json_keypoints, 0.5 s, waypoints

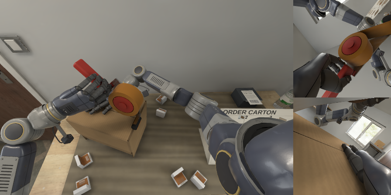R 499 19 186, -12 45 -88, -23 85 47, 30, tips 56 104 75, 27 144 96, 4 154 102, -18 145 97, -40 123 85. L 444 6 414, 74 -67 -3, 61 69 -39, 13, tips 28 -36 123, 29 -68 126, 5 -60 124, -12 -54 120, -27 -59 109. Base. Head -20 50. Camera 102 -28 716, 60 -22 -77, -34 -94 0
{"right": {"points": [513.5, -35.4, 292.0, 504.2, -2.4, 174.4, 492.8, 40.2, 197.8], "thumb": [55.6, 103.9, 74.6], "index": [26.5, 143.8, 96.2], "middle": [4.3, 153.6, 101.6], "ring": [-17.7, 145.2, 97.0], "little": [-40.2, 122.6, 85.2]}, "left": {"points": [355.3, 86.7, 417.4, 454.3, 17.6, 407.3, 434.1, -5.4, 420.4], "thumb": [27.6, -35.8, 122.8], "index": [28.9, -68.1, 126.1], "middle": [4.9, -60.1, 124.3], "ring": [-12.1, -53.8, 120.0], "little": [-27.0, -58.8, 108.9]}, "base": [0.0, 0.0, 0.000], "head": [-0.350, 0.872]}

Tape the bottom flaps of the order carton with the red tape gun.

{"right": {"points": [511.2, -31.7, 289.4, 503.0, 0.9, 171.5, 491.7, 43.9, 194.9], "thumb": [56.7, 102.8, 75.7], "index": [26.6, 144.2, 96.1], "middle": [4.3, 153.0, 102.1], "ring": [-17.8, 145.5, 97.2], "little": [-40.1, 122.6, 84.6]}, "left": {"points": [382.3, 117.8, 411.5, 477.8, 44.8, 404.1, 465.6, 30.8, 412.8], "thumb": [12.0, -73.0, 101.6], "index": [20.1, -36.4, 112.1], "middle": [4.9, -52.8, 121.2], "ring": [-11.0, -51.5, 118.8], "little": [-27.0, -59.6, 108.9]}, "base": [0.0, -0.1, 0.000], "head": [-0.352, 0.872]}
